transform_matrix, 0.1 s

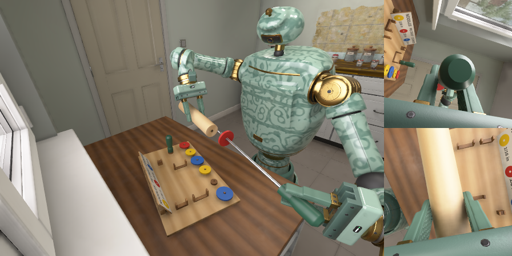R 506 -4 233, 3 41 -91, 100 -4 2, 44. L 518 392 212, 55 -83 6, 3 9 100, 25. Base. Camera 807 528 520, -41 -78 -48, -87 49 -5
right matrix: 0.031 0.999 0.035 0.506 0.911 -0.043 0.410 -0.004 0.411 0.019 -0.911 0.233; gripper: 0.044
left matrix: 0.833 0.032 0.553 0.518 0.549 0.088 -0.831 0.392 -0.076 0.996 0.056 0.212; gripper: 0.025
base: 0.000 0.000 0.000

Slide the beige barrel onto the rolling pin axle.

right matrix: 0.037 0.999 0.023 0.500 0.915 -0.043 0.402 0.000 0.403 0.006 -0.915 0.244; gripper: 0.034
left matrix: 0.833 0.032 0.553 0.518 0.549 0.090 -0.831 0.392 -0.076 0.995 0.057 0.213; gripper: 0.001
